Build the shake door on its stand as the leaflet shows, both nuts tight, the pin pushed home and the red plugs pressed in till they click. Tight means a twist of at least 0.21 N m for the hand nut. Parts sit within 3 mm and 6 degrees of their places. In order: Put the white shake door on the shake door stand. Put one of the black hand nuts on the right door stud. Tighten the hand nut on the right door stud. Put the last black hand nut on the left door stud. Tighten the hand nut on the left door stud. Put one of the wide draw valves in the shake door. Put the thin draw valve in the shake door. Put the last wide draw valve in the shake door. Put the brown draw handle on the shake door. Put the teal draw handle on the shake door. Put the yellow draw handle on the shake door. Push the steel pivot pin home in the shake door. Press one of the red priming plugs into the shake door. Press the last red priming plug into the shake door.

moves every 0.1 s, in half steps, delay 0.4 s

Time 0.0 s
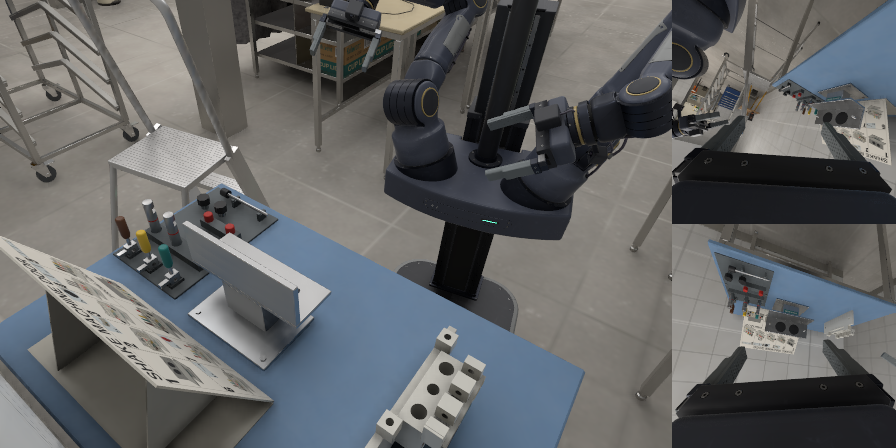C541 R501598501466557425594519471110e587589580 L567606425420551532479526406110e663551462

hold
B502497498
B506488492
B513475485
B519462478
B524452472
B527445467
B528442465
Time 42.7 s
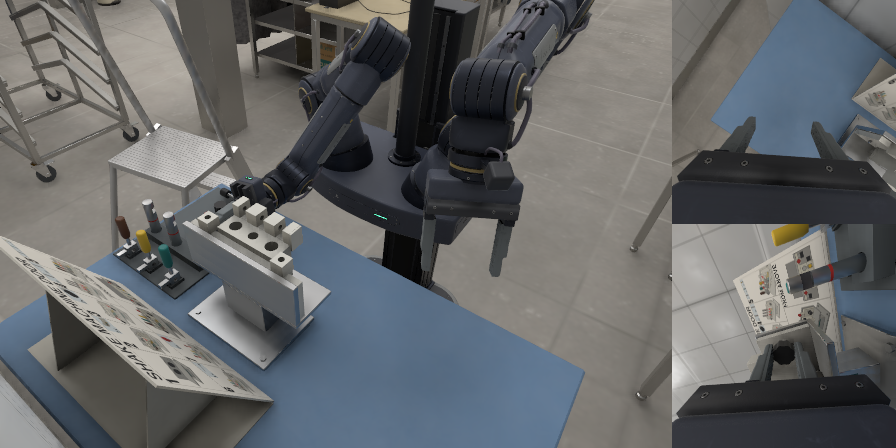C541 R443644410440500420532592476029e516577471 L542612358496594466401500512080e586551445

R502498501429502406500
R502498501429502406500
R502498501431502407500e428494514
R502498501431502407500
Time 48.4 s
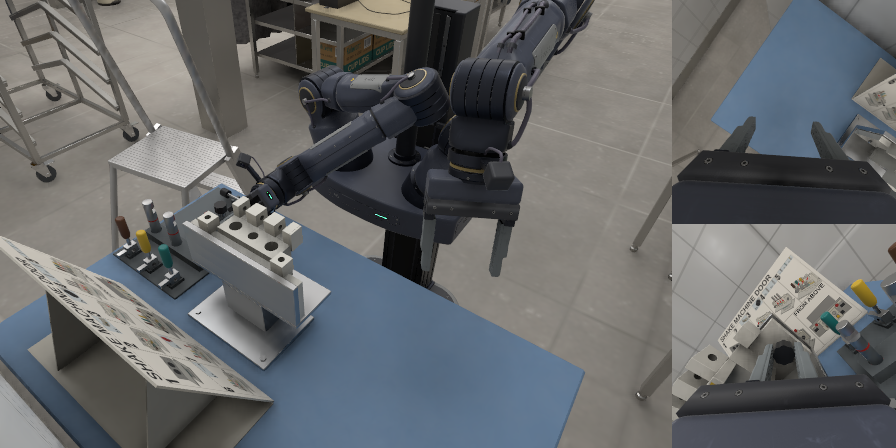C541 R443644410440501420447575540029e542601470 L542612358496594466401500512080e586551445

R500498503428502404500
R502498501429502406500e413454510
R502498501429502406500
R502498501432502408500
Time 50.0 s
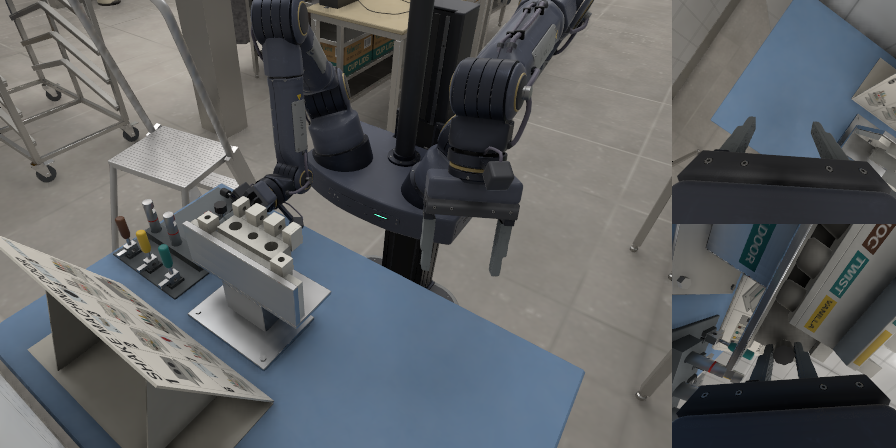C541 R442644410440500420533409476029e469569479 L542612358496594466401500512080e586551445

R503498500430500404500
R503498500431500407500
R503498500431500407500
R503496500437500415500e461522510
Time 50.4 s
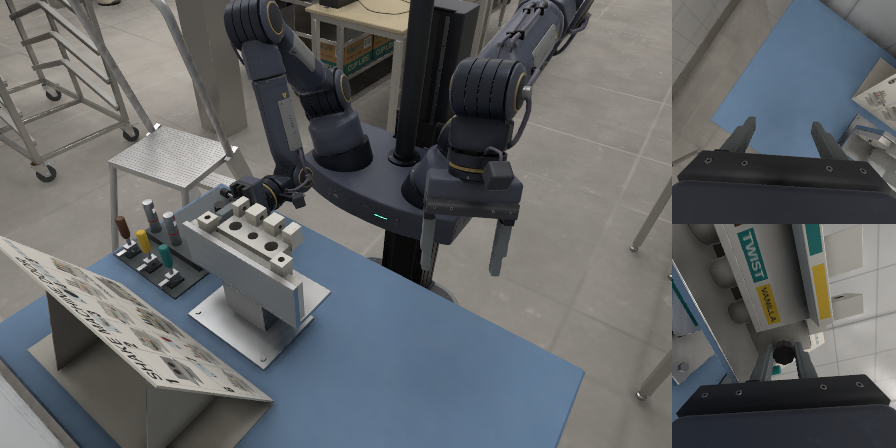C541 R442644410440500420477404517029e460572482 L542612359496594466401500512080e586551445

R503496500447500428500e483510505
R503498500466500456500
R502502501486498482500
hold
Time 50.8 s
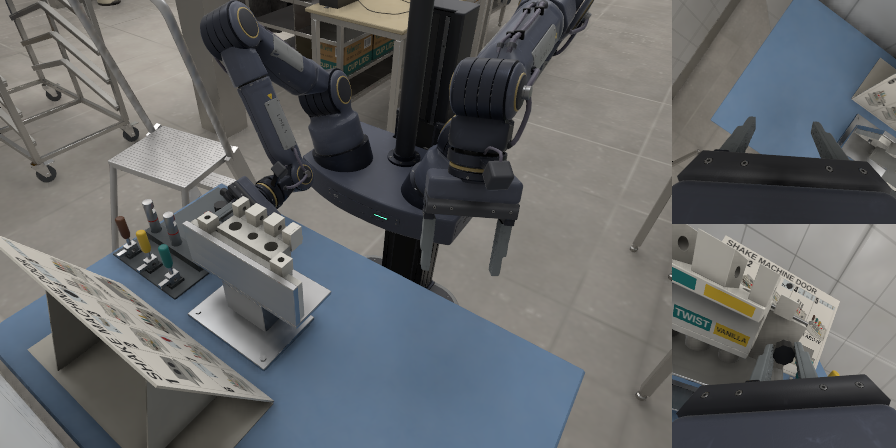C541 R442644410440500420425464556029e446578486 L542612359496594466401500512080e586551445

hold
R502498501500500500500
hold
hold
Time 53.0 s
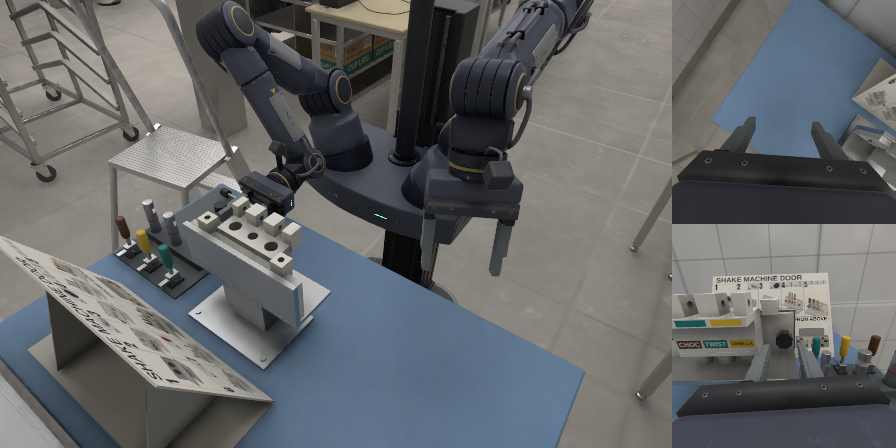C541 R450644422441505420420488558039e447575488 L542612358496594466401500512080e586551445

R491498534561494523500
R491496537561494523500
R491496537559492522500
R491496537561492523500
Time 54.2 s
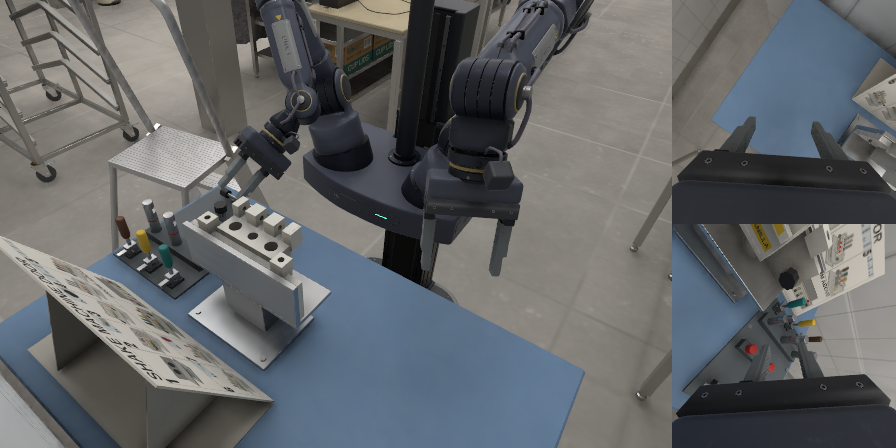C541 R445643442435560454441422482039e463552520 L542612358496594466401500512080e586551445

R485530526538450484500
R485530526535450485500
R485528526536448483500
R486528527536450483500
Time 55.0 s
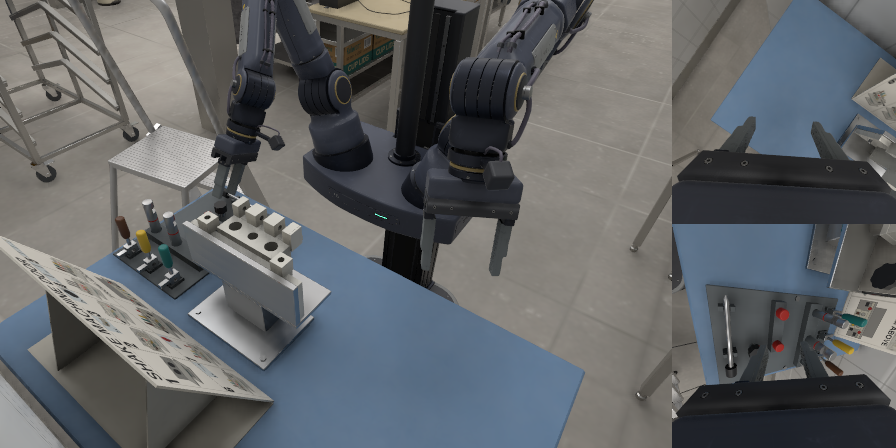C541 R438653453469589466469457415046e461552534 L542612359496594466401500512080e586551445

R484526533534450483500
R486520524527462488500
R492512517519474492500
R497504510511486496500
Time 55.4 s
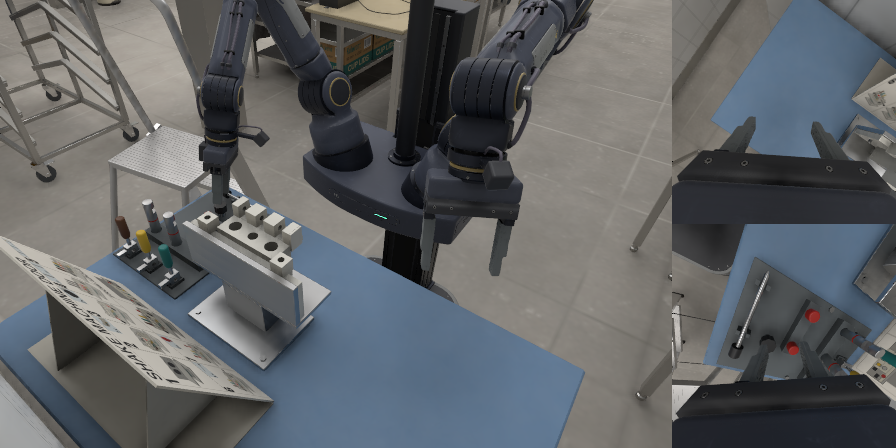C541 R435660459489598483498483401046e454555531 L542612359496594466401500512080e586551445

R498500506
R500500503
hold
hold
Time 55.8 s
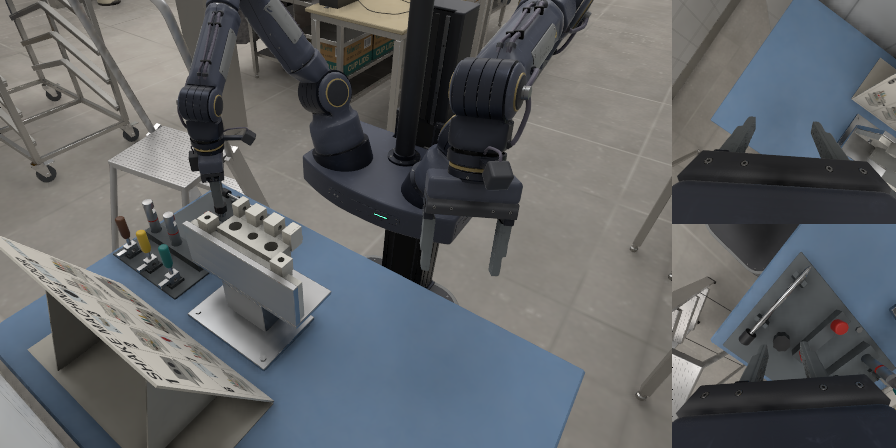C541 R433663463500600500522500402046e446560527 L542612358496594466401500512080e586551445

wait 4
R502514501
R502530501
R502538501
R502532501499500502500
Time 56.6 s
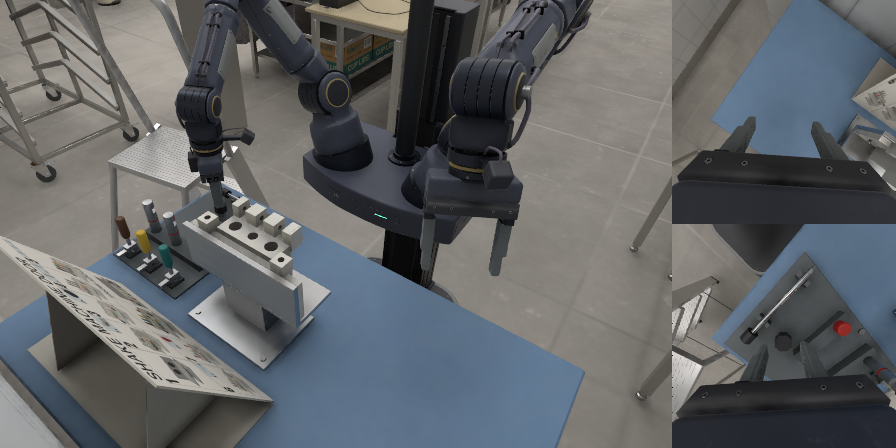C541 R432663463500600500523500403046e445561527 L542612359496594466401500512080e586551445

R500524503
R500514503
R500506503
hold
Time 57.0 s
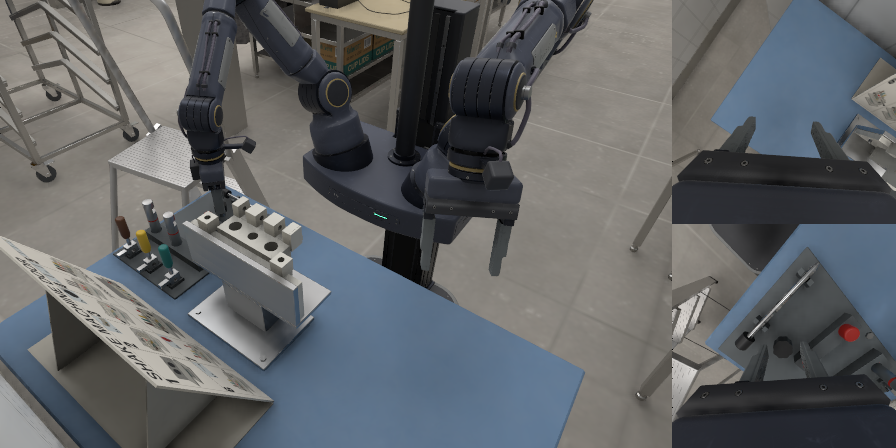C541 R432670463500600500523500403046e443563524 L542612359496594466401500512080e586551445

hold
R502498501500500500460
R502498501500500500460
R502498501500500500460
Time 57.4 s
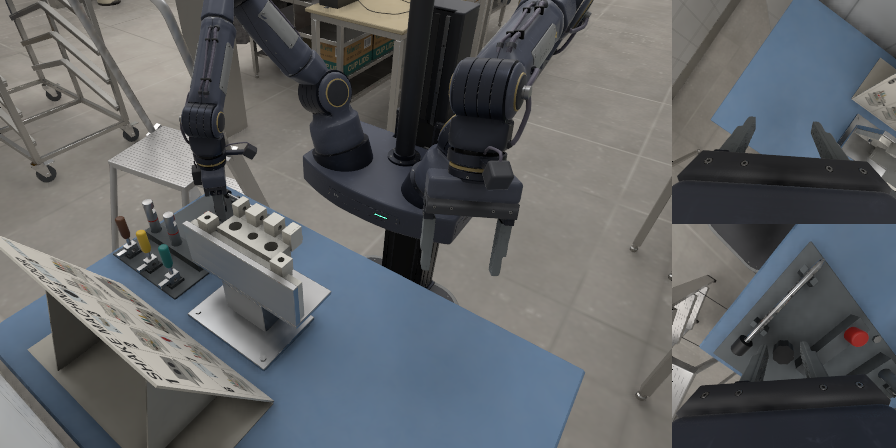C541 R432672463499600500523500403046e442564523 L542612359496594466401500512080e586551445

hold
R502500501500500500470
hold
hold
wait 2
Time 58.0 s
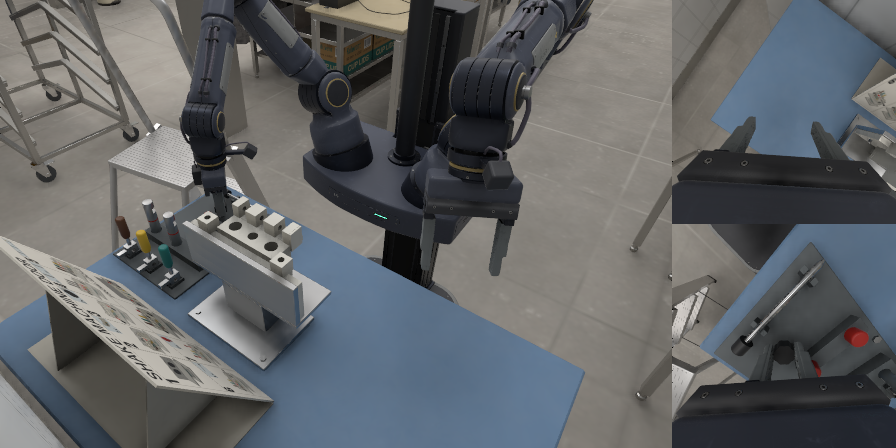C541 R432672463500600500523500403029e442564523 L542612359496594466401500512080e586551445

hold
R500490500
R500476500
R502458501499498502500
R504444498496494502500
R513446487492480504500
R520456475487466507500
R531472461480448515500
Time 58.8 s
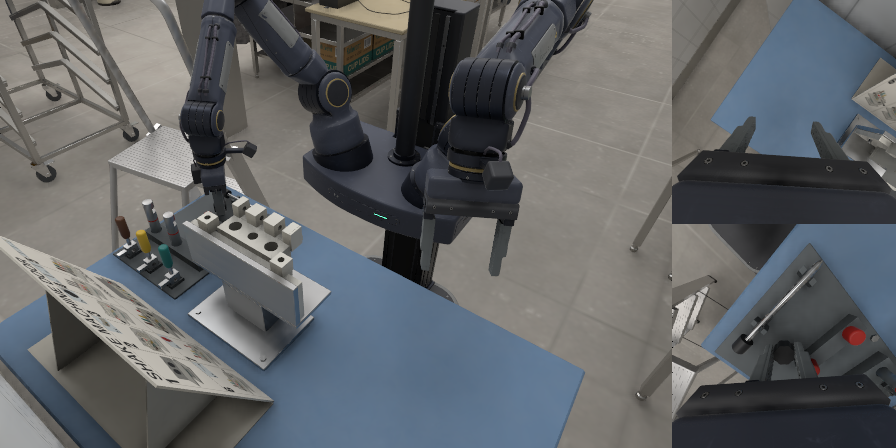C541 R432669463500600500523500403029e444562525 L542612359496594466401500512080e586551445

R538484451477434520500
R543490445475426526500
R543490445475426529500
R542488447478430531500
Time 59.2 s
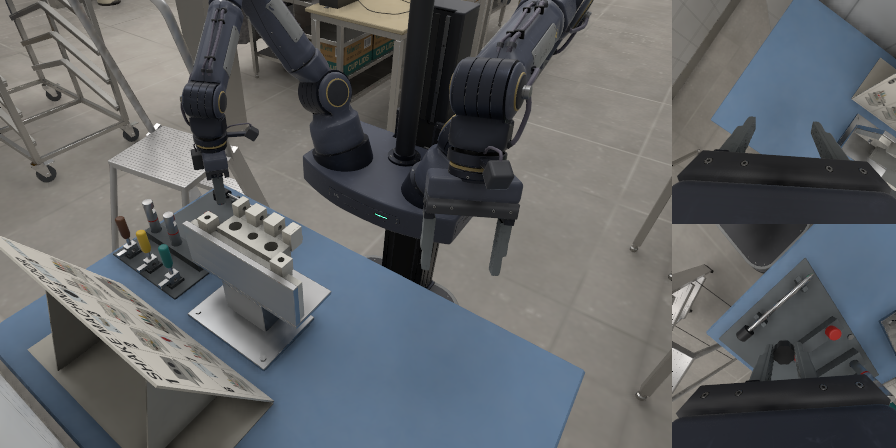C541 R435660459496600493539495408029e448559529 L542612359496594466401500512080e586551445

R542488447480432535500
R544488448480432538500
R543488449481436541500
R543488449482438545500
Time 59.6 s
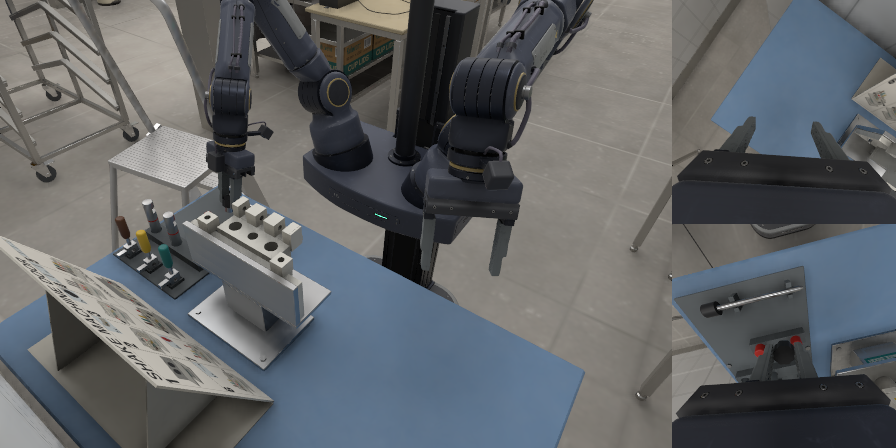C541 R443658450488596474576493436029e450558530 L542612359496594466401500512080e586551445

R544488448484438549500
R544486448486440553500
R544486448487444556500
R544484448486446560500e489518446
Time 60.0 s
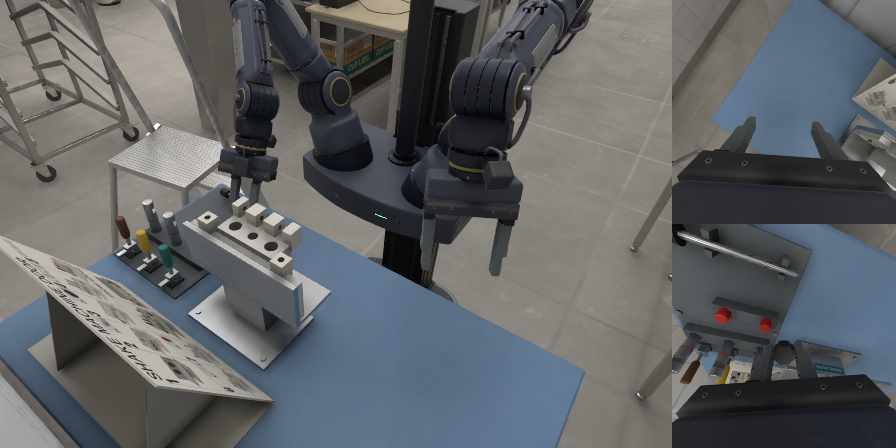C541 R452656437479585451598514484029e453557525 L542612359496594466401500512080e586551445

R544484448486448560500
R543484449487450561500
R543484449489454565500
R544484451488460567500
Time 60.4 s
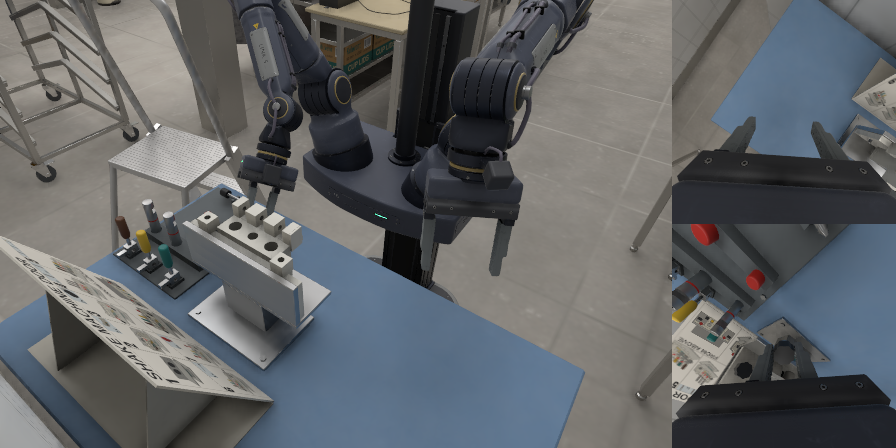C541 R461653426473570434584551520029e453558514 L542612359496594466401500512080e586551445

R544484451488462570500
R544482451490466571500
R544484454490470571500
R547484453489472575500
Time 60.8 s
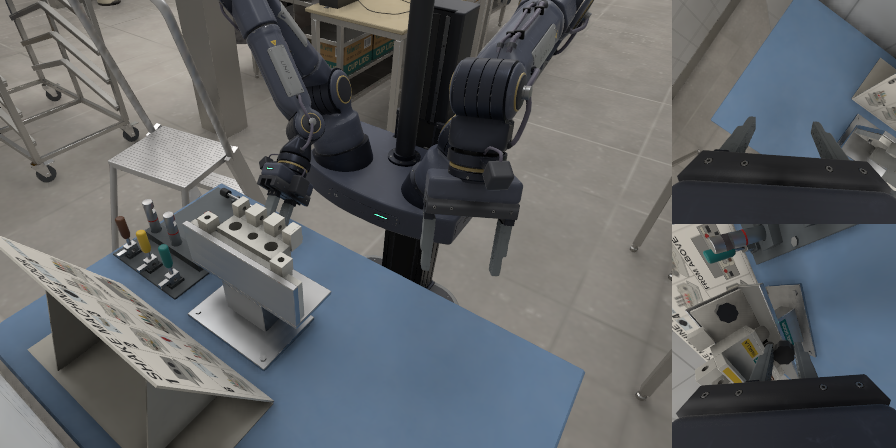C541 R470650415471551419542583538029e454563500 L542612358496594466401500512080e586551445

R544484454489476575500
R544484454488482577500e595514435
R542486457489488573500e629506447
R536486457492498562500e642508459
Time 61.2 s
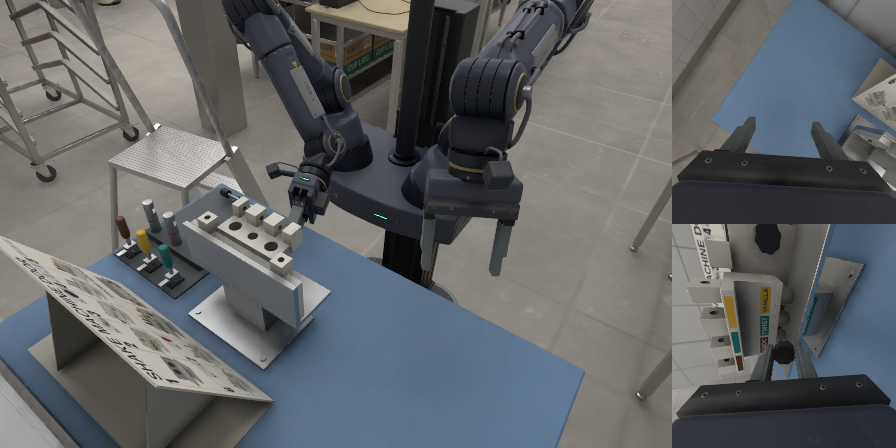C541 R479647404471530409487593535029e463567485 L542612358496594466401500512080e586551445

R522488459495510545500e628514471
R505494461497524526500e606518479
R493498464500534510500e586524484
R488502467502538501500e574526487
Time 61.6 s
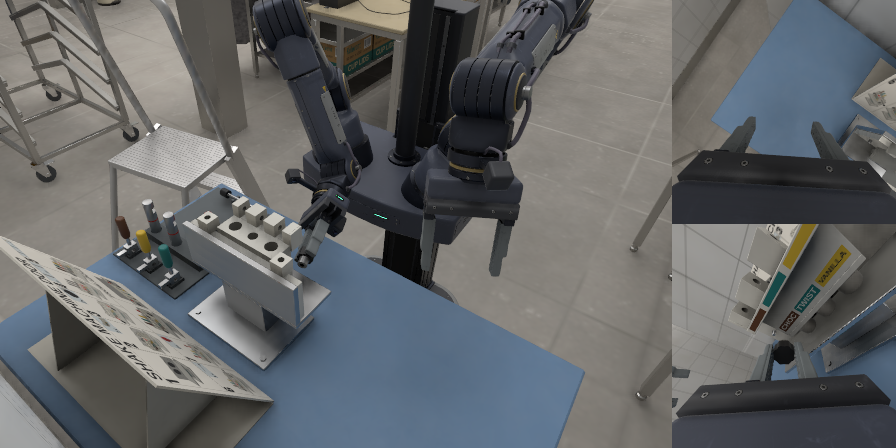C541 R489645394472507404437574524029e486569474 L542612358496594466401500512080e586551445

R490502471501538498500e566528488
R492502481500528497500e544524489
R494502488500518497500
hold
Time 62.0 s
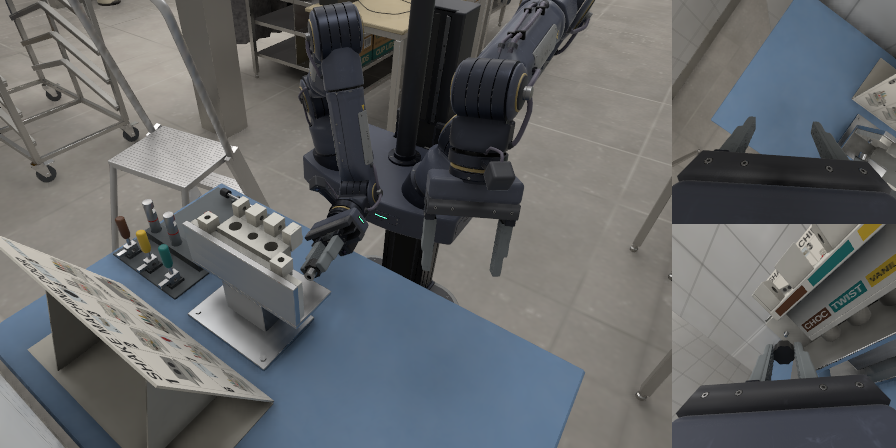C541 R490644387459500409429563532029e502573471 L542612358496594466401500512080e586551445

R499500502500504500500
hold
hold
hold
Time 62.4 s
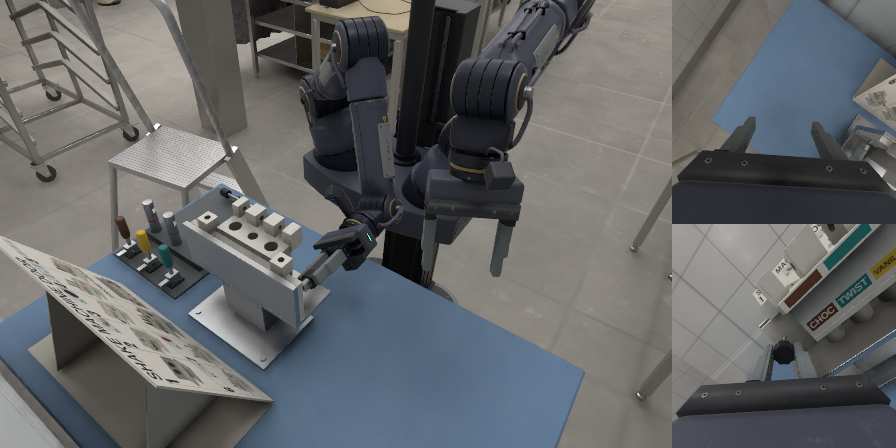C541 R488644381441500420438563546029e512577469 L542612358496594466401500512080e586551445

hold
R498498503
R496498505
hold
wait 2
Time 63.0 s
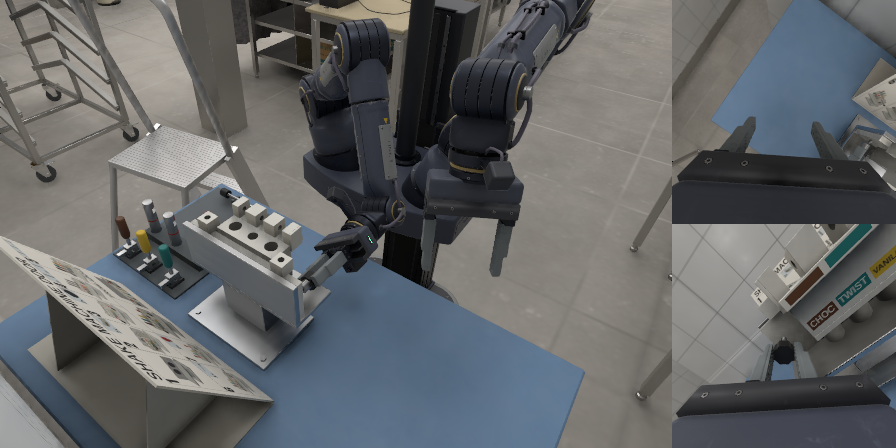C541 R488644381440500420438563547029e512578468 L542612358496594466401500512080e586551445

R499496502
R497496500
R495496496
R494496495
R492498494
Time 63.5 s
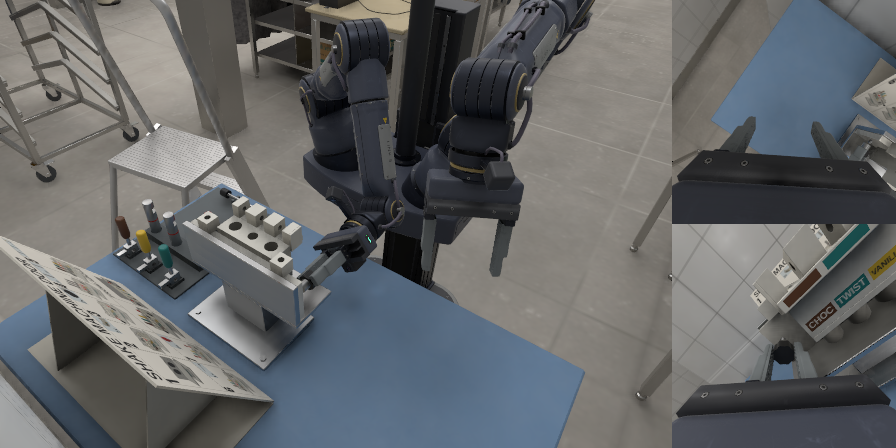C541 R488644381440500420438563547029e512578469 L542612358496594466401500512080e586551445

R492498494
R495498496
R497498498497500495500
R497498498476500466500
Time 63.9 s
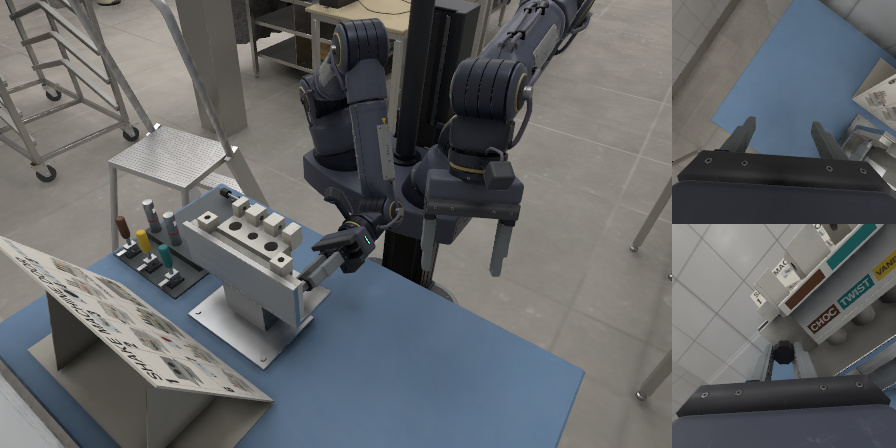C541 R487643380440500420438563547029e511578468 L542612358496594466401500512080e586551445

R497498498451500436500
R497498498437500415500e453504488
R497498498432500408500
R497498498431500407500
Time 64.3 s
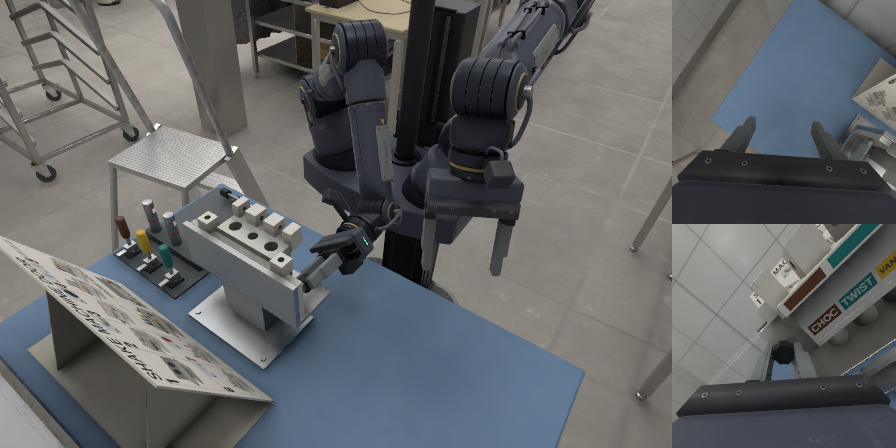C541 R486644379440500420443570543029e510578468 L542612359496594466401500512080e586551445

R497498498429500403500e449510487
R497498498429500403500
R497498498429500403500e446516485
R497496498429500406500
